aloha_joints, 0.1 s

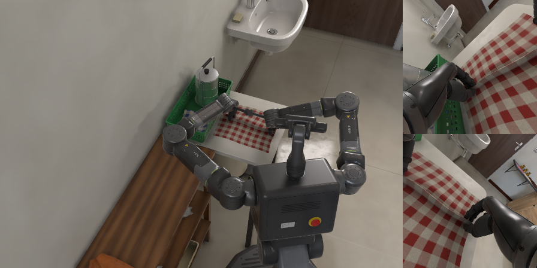R joints 114 18 -103 107 65 -96 119, 520 -51 15, 0 0 -100, 86 -51 0, 7, tips 14 34 125, 24 56 126, 7 56 125, -10 40 66, -21 39 60. L joints 106 37 -95 92 70 -55 30, 631 119 16, 5 7 -100, -86 51 -1, 0, tips 15 -37 125, 24 -52 126, 6 -53 126, -10 -40 66, -22 -39 59. Torso joints 146. Base. Camera -883 466 1656, 65 -9 -75, -14 -99 -1
[1.858, 0.652, -1.663, 1.607, 1.229, -0.960, 0.524, 0.00, 0.015, -0.037, 0.125, 0.024, -0.052, 0.126, 0.006, -0.053, 0.126, -0.010, -0.040, 0.066, -0.022, -0.039, 0.059, 1.996, 0.319, -1.794, 1.872, 1.139, -1.676, 2.083, 0.07, 0.014, 0.034, 0.125, 0.024, 0.056, 0.126, 0.007, 0.056, 0.125, -0.010, 0.040, 0.066, -0.021, 0.039, 0.060, 0.146, 0.000, 0.000, 0.000]

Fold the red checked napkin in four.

[1.857, 0.650, -1.666, 1.606, 1.231, -0.963, 0.522, 0.00, 0.015, -0.042, 0.125, 0.024, -0.047, 0.125, 0.006, -0.048, 0.126, -0.010, -0.040, 0.066, -0.021, -0.039, 0.059, 1.994, 0.318, -1.798, 1.872, 1.138, -1.675, 2.083, 0.01, 0.015, 0.040, 0.125, 0.024, 0.050, 0.126, 0.007, 0.051, 0.125, -0.010, 0.041, 0.066, -0.021, 0.039, 0.060, 0.145, 0.000, 0.000, 0.000]
